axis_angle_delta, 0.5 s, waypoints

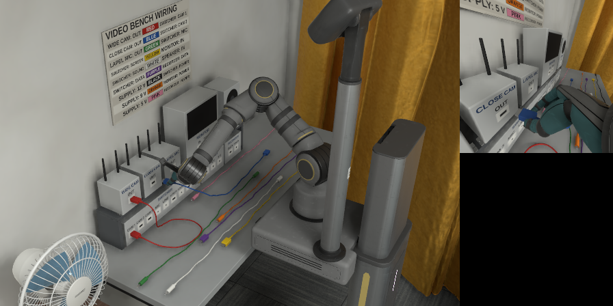R 487 154 182, 64 12 -76, 17 -99 -1, 6, tips 14 26 104, 14 53 106, 6 38 53. Base. Camera -455 1285 1174, 46 -72 -52, -84 -54 0

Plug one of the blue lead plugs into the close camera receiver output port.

position: 1.3 1.5 -1.3; rotation: -0.07 0.02 -1.00 9.2; gripper: 0.0; thumb: 0.2 1.1 -0.3; index: 0.1 -1.1 -0.3
base: 0.0 0.1 0.0
